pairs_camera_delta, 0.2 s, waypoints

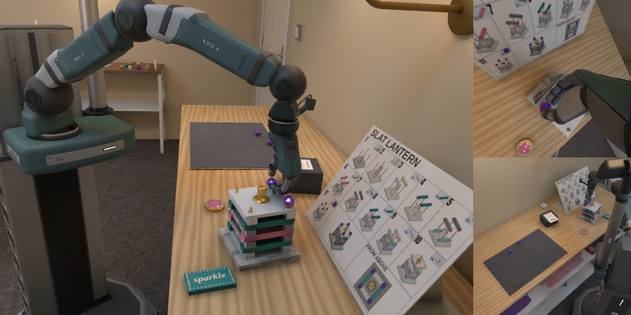R 92 51 877, -28 51 81, 29 85 -43, 19, tips 14 30 124, 21 63 125, 4 65 125. Base. Camera 545, 5 -92 -39

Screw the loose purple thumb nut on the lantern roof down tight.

position x=+4 y=-1 z=+4 rotation rx=+1.4 ry=-25.7 rz=-10.9 grip=+1 thumb thumb_x=+0 thumb_y=-1 thumb_z=+0 index index_x=+0 index_y=+1 index_z=+0 middle middle_x=+0 middle_y=+0 middle_z=+0 | base forward=+0 left=+0 turn_left=+0.0
